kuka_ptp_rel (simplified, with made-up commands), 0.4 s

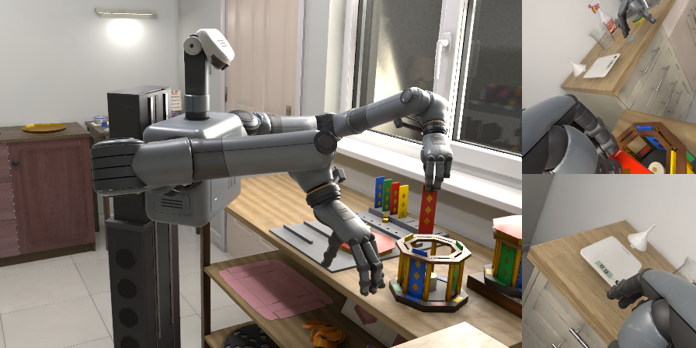R joints 47 102 -36 119 -107 77 -111, 500 -328 226, 0 0 -100, 85 -53 0, 96, tips 17 -13 122, 29 106 123, 6 107 125, -18 107 121. L joints 68 57 -40 86 107 -78 -35, 637 144 275, 4 -7 -100, -24 97 -8, 0, tips 17 -38 123, 24 -53 124, 6 -52 125, -14 -42 57. Torso joints 610. Base. Camera 601 -1248 665, -28 92 -27, 96 29 2

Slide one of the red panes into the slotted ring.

L: PTP_REL {A1 -1.26, A2 -0.03, A3 -0.15, A4 0.50, A5 -0.47, A6 0.90, A7 -0.51}
L: GRIP(0.5)
